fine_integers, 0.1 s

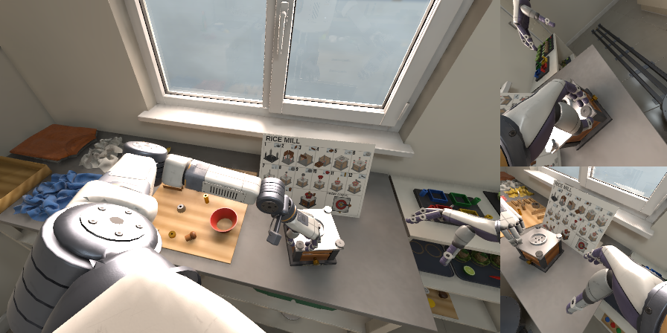R 633 -102 223, -34 26 -90, 61 79 0, 96, tips 15 -12 123, 21 106 124, 4 106 125, -13 107 122, -28 104 102. L 441 152 130, 0 0 -100, -54 84 0, 30, tips 15 -25 124, 23 -69 125, 7 -69 125, -10 -40 66, -21 -39 60. Base. Camera 111 56 755, 53 49 -69, 68 -74 0
63255,-10165,22327,-8751,-25635,-1980,9600,1500,-1208,12305,2110,10567,12423,397,10635,12531,-1253,10673,12161,-2815,10439,10221,44149,15195,13017,8857,-30116,-30,2951,1531,-2480,12415,2336,-6922,12523,666,-6939,12527,-972,-4010,6604,-2128,-3882,5954,0,0,0

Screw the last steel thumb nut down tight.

63206,-10181,22312,-8752,-25639,-1972,9600,1492,-1200,12307,2112,10562,12425,393,10631,12533,-1256,10666,12164,-2816,10434,10224,44230,15271,13017,15321,-27483,-81,2920,1511,-2500,12416,2334,-6929,12521,668,-6928,12527,-976,-3997,6597,-2068,-3898,5914,3,-4,2
